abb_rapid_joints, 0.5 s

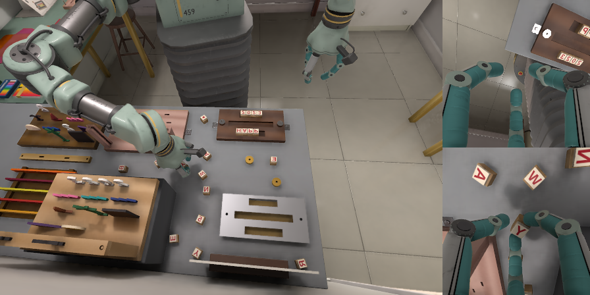R joints 89 33 -104 90 -107 87 -102, 509 -150 49, -12 13 -99, 66 -74 -17, 24, tips 0 -19 145, 18 9 146, -18 9 146. L joints 114 60 -106 127 -111 105 -23, 381 280 201, 0 0 -100, 57 -82 0, 39, tips 0 27 146, 24 -14 147, -24 -14 147. Torso joints 346. Base. Camera 812 -42 640, -49 3 -87, 18 98 -7
T_ROB_R: MoveAbsJ [88.6,32.9,-103.7,90.1,-106.9,86.7,-102.2], vmax, fine, tool0;
T_ROB_R: g_MoveTo 23.5;
T_ROB_R: Set_thumb [0.0,-18.7,145.3];
T_ROB_R: Set_index [18.2,8.8,145.9];
T_ROB_R: Set_middle [-18.3,8.8,145.8];
T_ROB_L: MoveAbsJ [114.4,60.0,-106.3,127.3,-110.8,105.2,-23.1], vmax, fine, tool0;
T_ROB_L: g_MoveTo 39.1;
T_ROB_L: Set_thumb [0.0,27.0,146.4];
T_ROB_L: Set_index [24.1,-13.9,146.7];
T_ROB_L: Set_middle [-24.1,-13.8,146.7];
Set_torso [346.0];
Set_base [0.0,0.0,0.0];

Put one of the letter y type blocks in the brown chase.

T_ROB_R: MoveAbsJ [89.7,32.8,-103.5,90.5,-106.4,87.8,-101.8], vmax, fine, tool0;
T_ROB_R: g_MoveTo 8.6;
T_ROB_R: Set_thumb [0.0,-19.1,145.2];
T_ROB_R: Set_index [14.3,7.8,144.5];
T_ROB_R: Set_middle [-14.4,7.8,144.4];
T_ROB_L: Set_thumb [0.0,27.1,146.4];
T_ROB_L: Set_index [23.7,-13.6,146.7];
T_ROB_L: Set_middle [-23.9,-13.7,146.6];
Set_base [0.1,0.1,0.0];
